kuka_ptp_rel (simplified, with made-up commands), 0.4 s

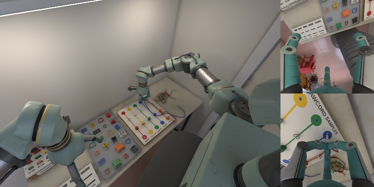R joints 86 48 -111 82 -111 77 -91, 537 -350 810, 0 0 -100, 23 -97 0, 0, tips 0 -8 134, 6 5 134, -6 4 133. L joints 111 42 -93 120 -108 111 -48, 405 171 1070, 0 0 -100, 0 -100 0, 142, tips 0 82 147, 71 -41 147, -71 -41 147. Torso joints 366. Base. Camera 159 149 1537, 43 -54 -73, -78 -62 -1

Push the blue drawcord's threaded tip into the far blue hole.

R: PTP_REL {A1 0.26, A2 1.90, A3 -0.26, A4 1.81, A5 -0.45, A6 -0.17, A7 0.03}
R: GRIP(0.3)
